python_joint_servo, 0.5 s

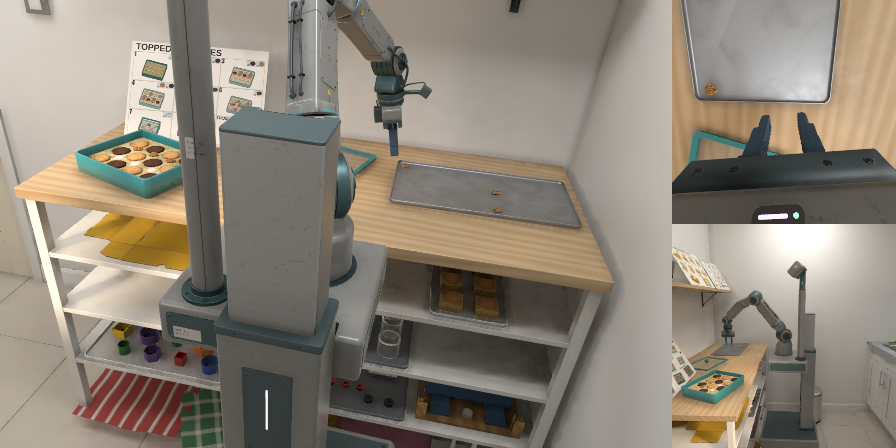R joints -25 34 -41 104 16 47 61, 558 -85 117, 2 -18 -98, -99 -14 0, 33. Torso joints 532. Base. Camera -745 -189 630, 85 16 -50, 22 -97 6
arm.servo_j([-0.443, 0.585, -0.714, 1.821, 0.275, 0.821, 1.070])
arm.gripper.move(0.033)
torso.move(0.532)
base.move(0.000, 0.000, 0.000)

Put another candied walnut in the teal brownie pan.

arm.servo_j([-0.038, 0.730, -0.638, 1.549, 0.388, 0.936, 0.733])
